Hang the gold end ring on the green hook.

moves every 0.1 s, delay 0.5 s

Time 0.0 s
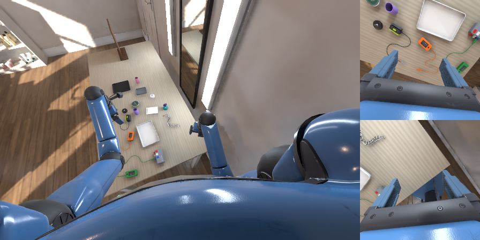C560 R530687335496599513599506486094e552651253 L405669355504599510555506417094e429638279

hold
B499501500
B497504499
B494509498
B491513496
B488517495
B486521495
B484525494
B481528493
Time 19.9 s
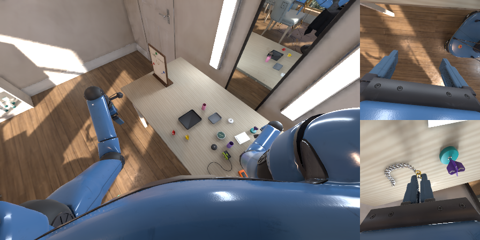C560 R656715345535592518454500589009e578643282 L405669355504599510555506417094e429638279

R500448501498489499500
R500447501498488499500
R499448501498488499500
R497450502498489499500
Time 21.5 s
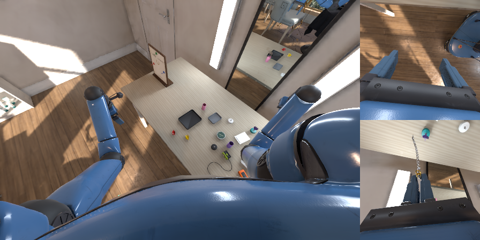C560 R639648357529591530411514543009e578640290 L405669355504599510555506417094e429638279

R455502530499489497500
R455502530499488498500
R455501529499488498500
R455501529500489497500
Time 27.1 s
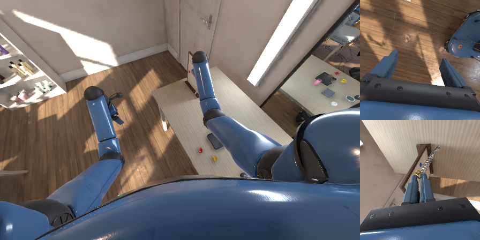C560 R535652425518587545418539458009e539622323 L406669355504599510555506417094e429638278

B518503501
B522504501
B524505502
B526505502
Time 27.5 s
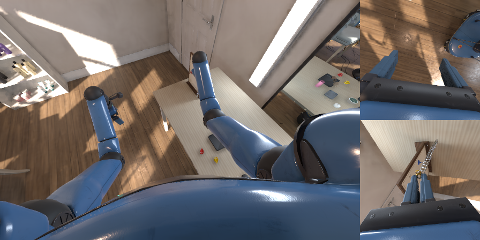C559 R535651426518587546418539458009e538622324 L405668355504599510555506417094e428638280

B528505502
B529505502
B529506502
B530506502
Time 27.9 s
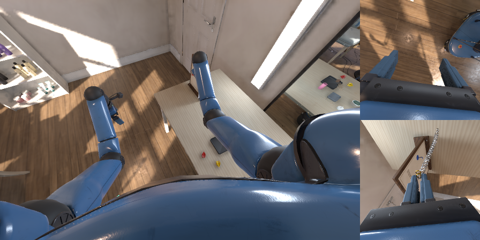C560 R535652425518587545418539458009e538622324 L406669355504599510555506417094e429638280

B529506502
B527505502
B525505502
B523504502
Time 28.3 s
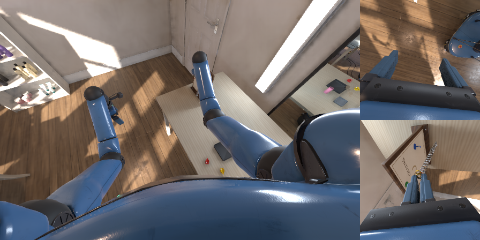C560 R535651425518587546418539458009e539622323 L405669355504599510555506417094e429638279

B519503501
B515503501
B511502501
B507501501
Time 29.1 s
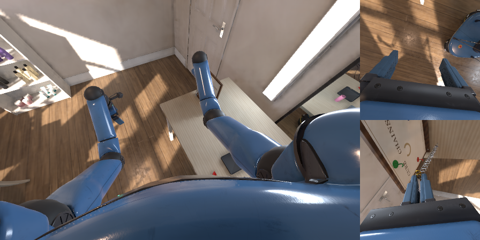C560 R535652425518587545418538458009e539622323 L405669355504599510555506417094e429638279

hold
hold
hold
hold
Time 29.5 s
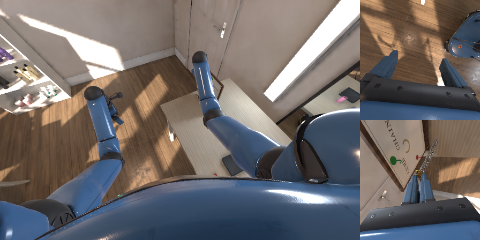C560 R535651425518587545418539458009e539622323 L405669355504599510555506417094e429638279

hold
hold
hold
hold
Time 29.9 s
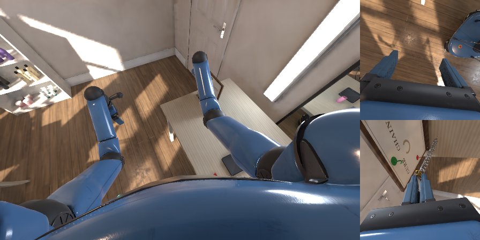C560 R535652425518587545418539458009e539622323 L405669355504599510555506417094e429638278

hold
hold
hold
hold
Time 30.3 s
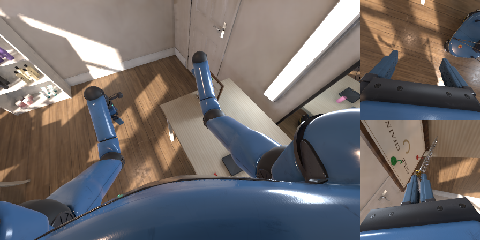C560 R535651425518587545418539458009e539622323 L405669355504599510555506417094e429638279

hold
R502500501
R505502503
R509503506
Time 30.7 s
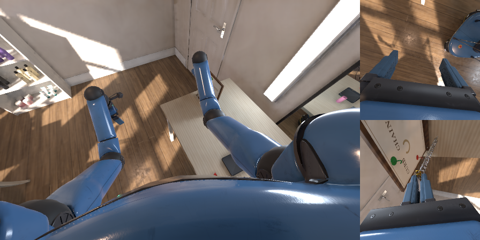C560 R535652425518587545418539458009e539622323 L405669355504599510555506417094e429638278

R511504508
R512505509
R512504509
R512504508
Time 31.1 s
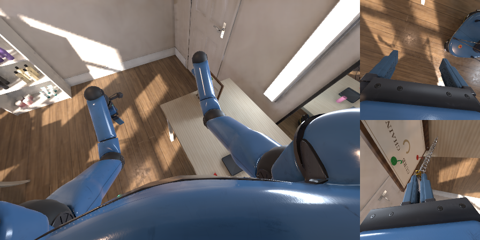C560 R536652426518587545418539458009e539622323 L405669355504599510555506417094e429638279

R511504507
R509503506
R507502504
R503501502
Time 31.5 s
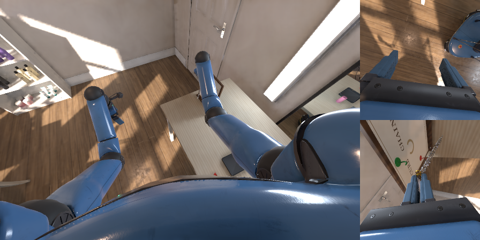C560 R541654429518587545418539458009e542619326 L405669355504599510555506417094e429638279

hold
hold
hold
hold
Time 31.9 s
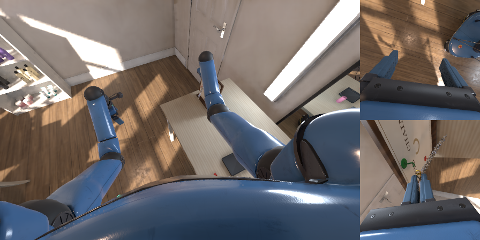C560 R545656433518587545418539458009e543617327 L405669355504599510555506417094e429638279

hold
hold
hold
hold
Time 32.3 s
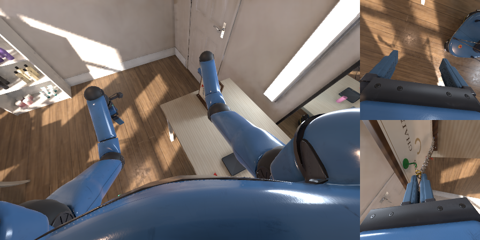C560 R546656433518587545418539458009e543617328 L405669355504599510555506417094e429638279

hold
hold
hold
hold
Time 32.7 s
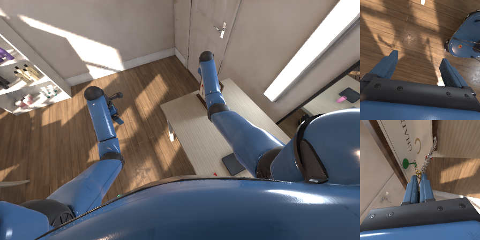C560 R546656433518587545418539458009e543617328 L405669355504599510555506417094e429638279

hold
hold
hold
hold
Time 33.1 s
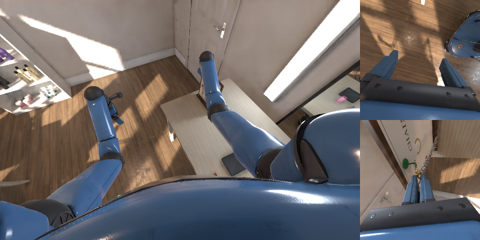C560 R546656433518587545418539458009e543617328 L405669355504599510555506417094e429638279

hold
hold
hold
hold
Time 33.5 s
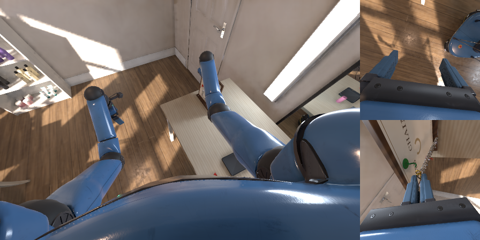C560 R546656433518587545418539458009e543617328 L405669355504599510555506417094e429638279

R501500499
R504501500
R507501501
R507502501
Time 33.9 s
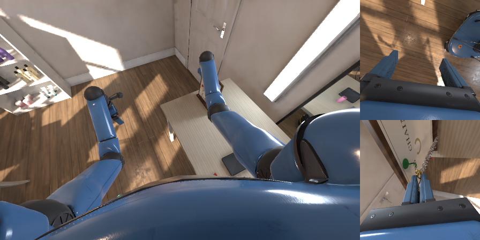C560 R546656433518587545418539458009e543617328 L405669355504599510555506417094e429638279

R504503500
R502503500
R500503500
R500503500
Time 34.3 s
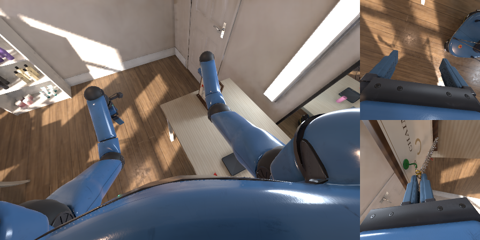C560 R547656433518587545418539458009e544617328 L405669355504599510555506417094e429638279

R500503499
R500504499
R500504500
R501504500
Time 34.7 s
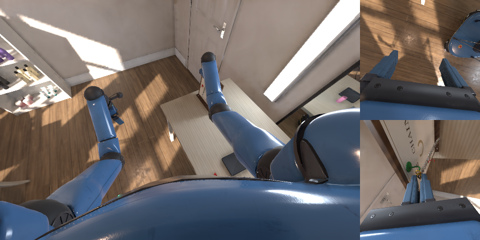C560 R548658433518587545418539458009e545617328 L405669355504599510555506417094e429638279

R502503500
R501502500
hold
hold
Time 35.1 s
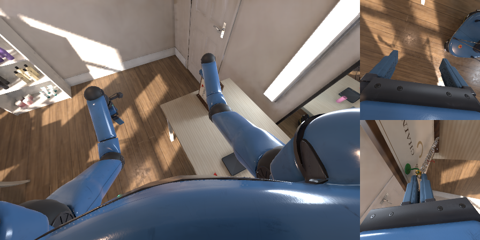C560 R548660433518587545418539458009e545618327 L405669355504599510555506417094e429638279

hold
hold
hold
hold
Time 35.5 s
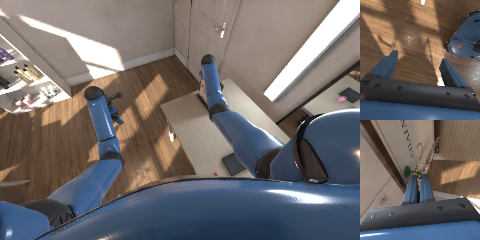C560 R549661434518587545418539458009e545618327 L405669355504599510555506417094e429638279

hold
hold
hold
hold
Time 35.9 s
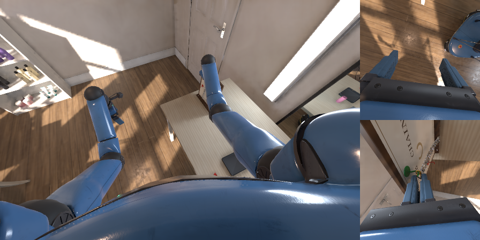C560 R549661434518587545418539458009e545618327 L405669355504599510555506417094e429638279

hold
hold
hold
hold
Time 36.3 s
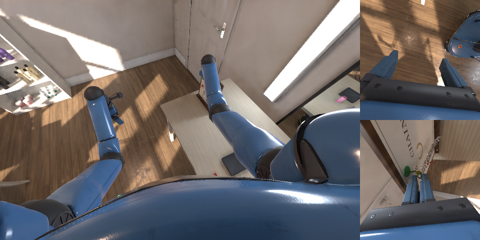C560 R549661434518587545418539458009e545618327 L405669355504599510555506417094e429638279

hold
hold
hold
hold
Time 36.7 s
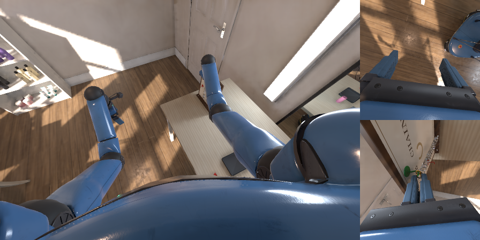C560 R549661434518587545418539458009e545618327 L405669355504599510555506417094e429638279

hold
hold
hold
hold
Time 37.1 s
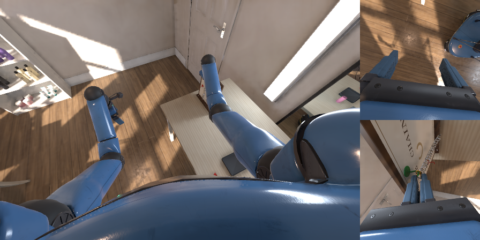C560 R549661434518587545418539458009e545618327 L405669355504599510555506417094e429638279

hold
hold
hold
R500500500501500500510
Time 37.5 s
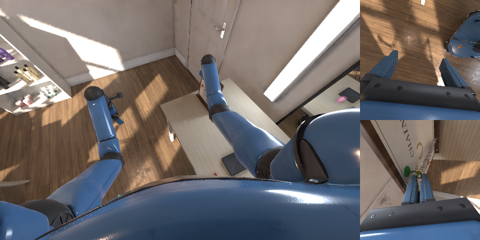C560 R549661434518587545418539458009e545618327 L405669355504599510555506417094e429638279

hold
hold
hold
hold
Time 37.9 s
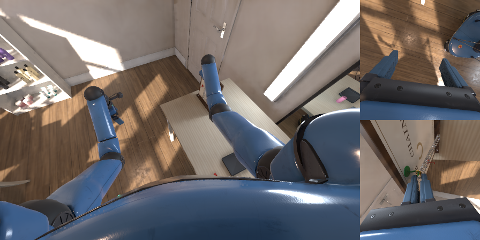C560 R549661434518587545418539458009e545618327 L405669355504599510555506417094e429638279

R500496498
R498491495500500500512
R492489492
R486490490500500500530
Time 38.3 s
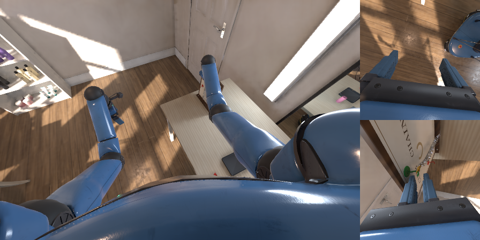C560 R549661434518587546418539458019e545618327 L405669355504599510555506417094e429638279

R475493486
R464495483499500499540
R461495483
R463496484500500500520
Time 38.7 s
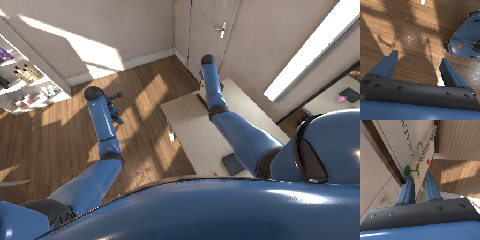C560 R548659432518587546418539458031e544619326 L405669355504599510555506417094e429638279

R472497488
R483498492
R492499496
hold
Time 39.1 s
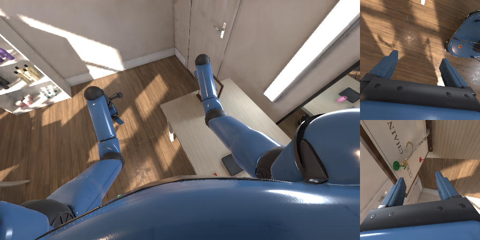C560 R535656426518587546418539458081e538623322 L405669355504599510555506417094e429638279

R500500500
hold
hold
hold
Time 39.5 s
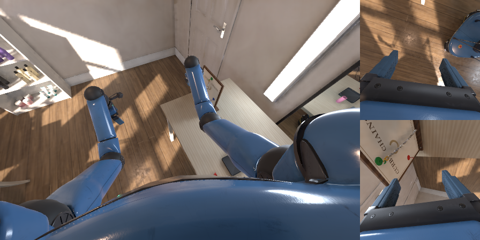C560 R525655421518587546418539458094e534624320 L406669355504599510555506417094e430638279

hold
hold
hold
hold
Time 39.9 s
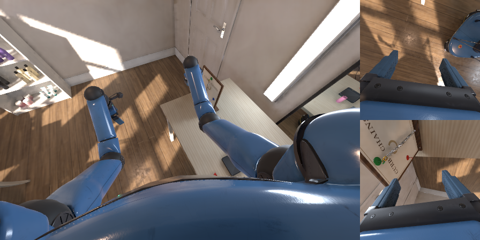C560 R524655421518587546418539458094e534624319 L405669355504599510555506417094e429638279

hold
hold
hold
hold
